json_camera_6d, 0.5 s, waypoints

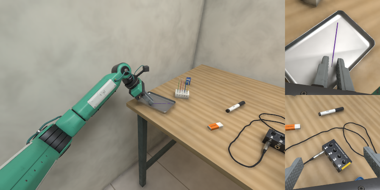R 478 72 380, -2 15 99, 94 -33 7, 110. L 41 29 755, 65 63 42, 3 54 -84, 14. Camera 455, 0 -84 -54
{"right": {"position": [0.478, 0.072, 0.380], "rotation": [-0.335, -0.932, 0.135, 0.942, -0.328, 0.071], "gripper": 0.110}, "left": {"position": [0.041, 0.029, 0.755], "rotation": [0.761, -0.558, -0.332, 0.026, 0.536, -0.844], "gripper": 0.014}}

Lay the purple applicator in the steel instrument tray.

{"right": {"position": [0.478, 0.072, 0.380], "rotation": [-0.336, -0.932, 0.135, 0.942, -0.329, 0.071], "gripper": 0.110}, "left": {"position": [0.041, 0.017, 0.747], "rotation": [0.757, -0.562, -0.335, 0.026, 0.538, -0.843], "gripper": 0.014}}
